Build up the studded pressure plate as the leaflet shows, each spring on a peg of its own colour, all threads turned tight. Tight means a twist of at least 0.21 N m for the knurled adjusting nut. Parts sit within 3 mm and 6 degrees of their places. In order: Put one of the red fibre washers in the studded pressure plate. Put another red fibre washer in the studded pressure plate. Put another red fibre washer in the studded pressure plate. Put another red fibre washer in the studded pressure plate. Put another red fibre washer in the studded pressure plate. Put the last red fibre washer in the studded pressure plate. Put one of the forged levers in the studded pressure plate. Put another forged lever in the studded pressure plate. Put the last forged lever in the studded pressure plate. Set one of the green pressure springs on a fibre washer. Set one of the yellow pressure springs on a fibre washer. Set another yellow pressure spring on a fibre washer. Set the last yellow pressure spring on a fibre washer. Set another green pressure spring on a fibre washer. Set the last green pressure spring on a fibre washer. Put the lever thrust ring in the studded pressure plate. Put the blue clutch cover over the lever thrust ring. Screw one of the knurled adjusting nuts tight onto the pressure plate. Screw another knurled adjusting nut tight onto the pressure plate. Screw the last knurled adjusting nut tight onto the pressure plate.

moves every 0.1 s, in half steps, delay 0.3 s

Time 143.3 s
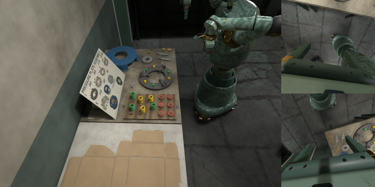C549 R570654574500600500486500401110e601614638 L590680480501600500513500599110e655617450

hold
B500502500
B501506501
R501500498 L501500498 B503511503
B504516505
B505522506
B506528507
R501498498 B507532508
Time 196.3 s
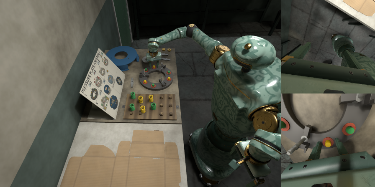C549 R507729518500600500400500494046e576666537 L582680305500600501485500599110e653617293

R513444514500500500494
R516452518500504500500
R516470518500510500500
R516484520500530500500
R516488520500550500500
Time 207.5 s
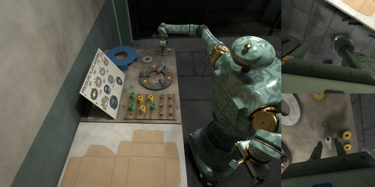C549 R529728566500600500524500597040e598672543 L582680305500600500485500599110e653617294

R501522498
R500514500
hold
hold
hold
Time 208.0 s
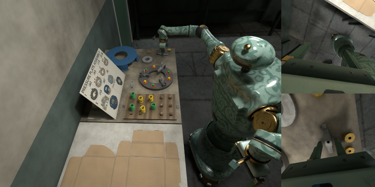C549 R529734566500600500525500597040e597672542 L582680305500600500485500599110e653617294

R500500500500500500460
hold
hold
hold
R501492498
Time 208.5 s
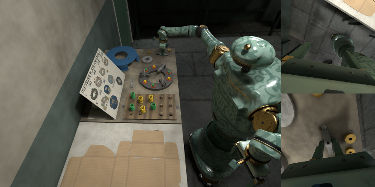C549 R529735566500600500525500597022e597672542 L582680305500600500485500599110e653617294

R501480498
R499458493e505506498
R500434480
R497424462500504500500
R496430444500508500500
R495442426500516500500
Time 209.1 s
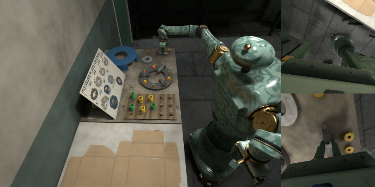C549 R529729564500600500525500597022e598673543 L582680305500600500485500599110e653618294

R491452414500528500500
R491462405498534499500
R492472397498534499500
R491480394498532499500
R490484391498530499500
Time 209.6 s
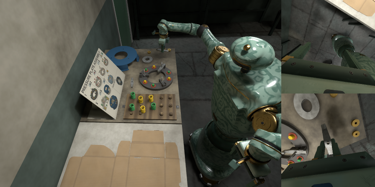C549 R527712546499600501540500592022e598671543 L582680305500600500485500599110e653618294

R490484391500528500500
R490484391500528500500
R490486391498528499500
R490486391497530501500e445472485
R491488394497532501500e443466480 Le498496495
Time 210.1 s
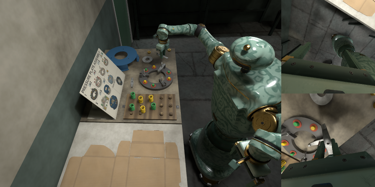C549 R524707517500600501564499576022e589668541 L582680305500600500485500599110e653618294

R493490395498534499500e438470476
R491494403498532499500e437476473
R492496412498528499500
R495502426497520501500
R495510439
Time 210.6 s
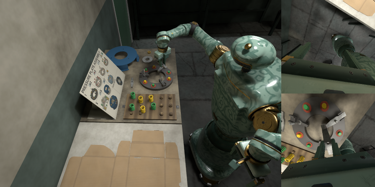C549 R521704488500600501584500554022e572660535 L582681305501600500485500599110e653617294

R496518457
R498522480
R502518496
R502508501
hold
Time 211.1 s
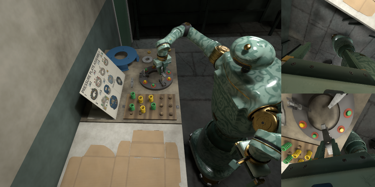C549 R519707472500600500590500544022e563659530 L582680305500600500485500599110e653617294

hold
hold
hold
R502502501
R502504501502500501500
R502508501
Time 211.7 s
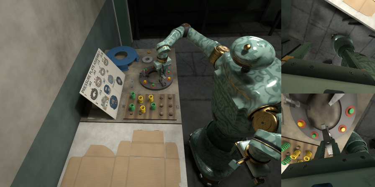C549 R519709472499600500590501544022e563660530 L582680305500600501485500599110e653617294

R500514500
R500526500
R500536500
R503544499
R501546498
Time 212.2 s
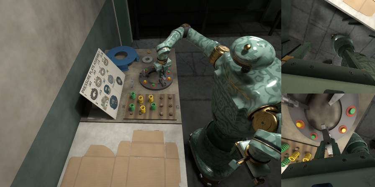C549 R519713472499600501590500544022e563661530 L582680305500600501485500599110e653617294

R501540498
R503528499
R503512499
hold
hold
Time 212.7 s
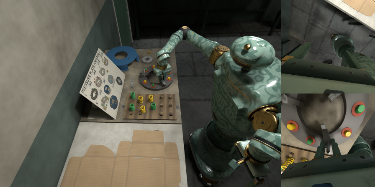C549 R519724472499600501590501544022e563665530 L582680305500600500485500599110e653617294

R501500498501498498510
hold
R501498498500500500500
hold
R502496501
R502488501
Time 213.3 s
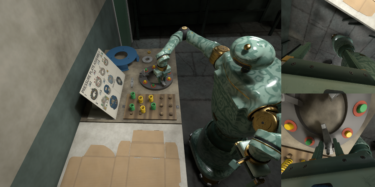C549 R519725472500600501589500545032e562665530 L582680305500600501485500599110e653617294

R500474500
R500452500
R500430500e501472498
R500416500e500462496
R497412501500500500508
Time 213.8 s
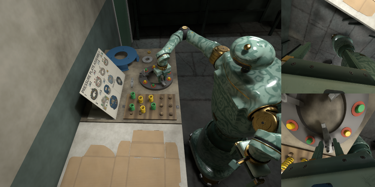C549 R519721472500600501590500545032e563663530 L582680305500600501485500599110e653617294

R486430503500502500500
R472456505500506500500
R450486511500512500500
R433512515500518500500
R421530516500520500500
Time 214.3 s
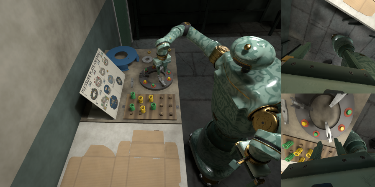C549 R517700472499600501590500543040e561655528 L582680305500600500485500599110e653617294

R412538519500520500500
R409540520500520500500
R409540520501522503500
R409542520501522503500
R410542518499520502500
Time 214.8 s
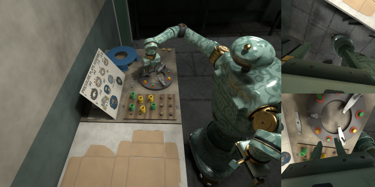C549 R496705477501600500596499528040e552657520 L582680305500600500485500599110e653617294

R410544518501520503500
R413546520501522503500
R431550514501518503500
R452552510501510503500
R475544507
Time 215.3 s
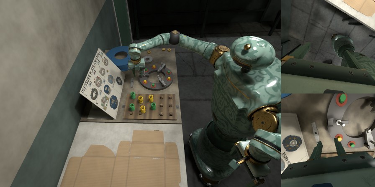C549 R472717482501600500600499508040e538663504 L582680305500600500485500599110e653617294

R492532503
R500516500
R500504500
hold
hold
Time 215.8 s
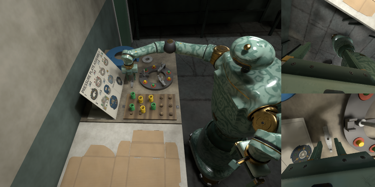C549 R463728484500600500600500501040e534668497 L582680305500600500485500599110e653617294

hold
R502504501
R500512500
R500522500
R500528500
R500522500500502500500
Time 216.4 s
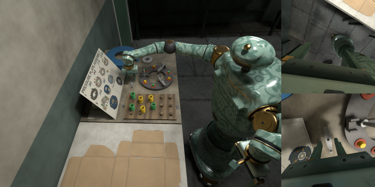C549 R463729484499600501600501501040e534669497 L582680305500600501485500599110e653617294

R500514500500502500460
hold
hold
hold
R502498501
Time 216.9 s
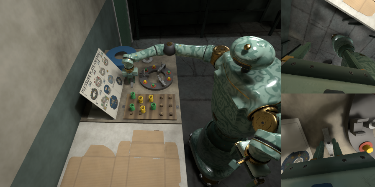C549 R463734484500600501600500500022e534672496 L582680305500600501485500599110e653617294

R502488501
R502474501
R506450501
R512436503
R517442507500496500500
R518456508500490500500
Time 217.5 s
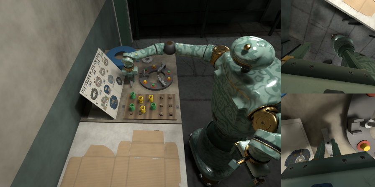C549 R463729484500600501600500500022e535669497 L582680305500600501485500599110e653617294

R518464508498472499500
R518466508498452499500
R527466509500438500500
R532466511500432500500
R536466513500430500500
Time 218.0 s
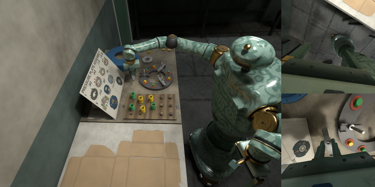C549 R468717486499600500598501522022e538662504 L582680305500600501485500599110e653617294

R538468514500428500500
R539472515501428498500
R538476514501428498500
R534480512498428499500
R529484513498432499500
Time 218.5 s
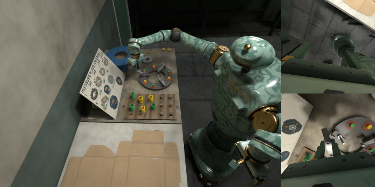C549 R477708490499600500563500578022e546656514 L582680305500600501485500599110e653617294

R524486510500442500500
R519492506500458500500
R519500506500478500500
R522508509
R514516508
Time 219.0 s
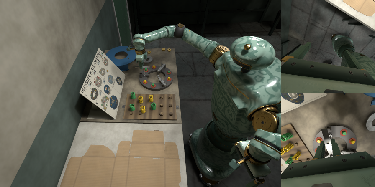C549 R485705493499600500510500600022e552654520 L582680305500600501485500599110e653617294

R506520502
R503514499
hold
hold
hold
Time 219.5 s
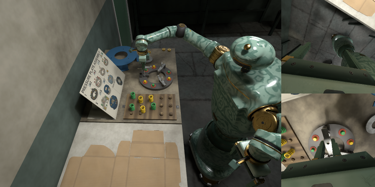C549 R488709494500600500507500600022e555656523 L582680305500600501485500599110e653617294

hold
R500500500502500501500
R500504500
R502510501
R502514501
R502524501
R500536500
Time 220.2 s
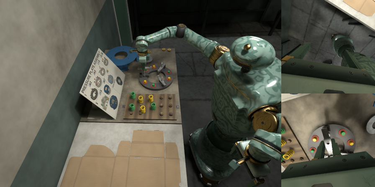C549 R488710494499600501507500600022e555657523 L582680305500600501485500599110e653617294

R500544500
R500548500e496510498
R500540500e496508498
R500524500
R500512500
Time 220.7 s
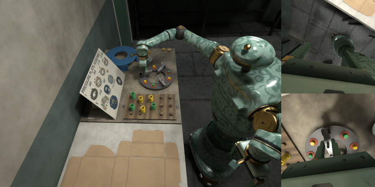C549 R488721494500600501507499600022e554660523 L582680305500600501485500599110e653617294

hold
hold
hold
R500500500500500500510
hold
R500496500
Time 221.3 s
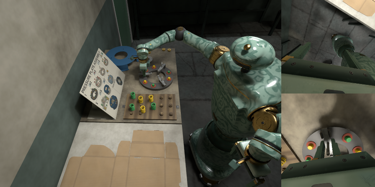C549 R488725494499600501507500600022e554661523 L582680305500600500485500599110e653617294

R500486500
R500472500
R502448501
R500426500
R501412498
